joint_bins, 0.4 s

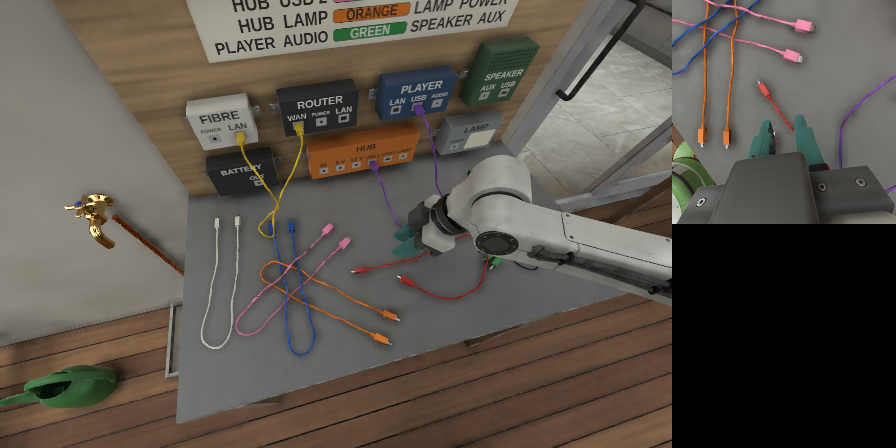R joints 78 67 -112 129 62 -63 -9, 743 -20 104, 20 39 -90, 89 -45 0, 28. Torso joints 494. Base. Head -14 57. Camera 510 178 602, 53 -13 -84, -24 -97 0

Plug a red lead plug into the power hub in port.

101 125 132 107 166 144 61 75 128 128 128 128 128 128
